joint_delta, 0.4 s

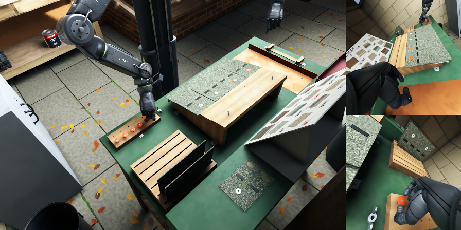R joints 38 66 -110 109 -12 -61 132, 305 -349 856, 0 0 -100, 87 -49 0, 16, tips 14 20 90, 14 59 91, 5 37 63, -8 33 56, -18 33 50. L joints 38 82 -71 112 99 -32 -46, 388 302 1020, 0 0 -100, -51 86 0, 7, tips 15 -25 91, 15 -54 92, 5 -37 62, -8 -33 55, -18 -32 50. Torso joints 927. Base. Camera 899 -661 1625, -53 37 -76, 64 76 -8

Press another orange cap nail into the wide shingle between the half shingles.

R497495501493499501502496t500504500i501496500m500500500r500500500l501500500 L500500500500500500500501t500501500i500500500m500500500r500500500l500500500 B500500500
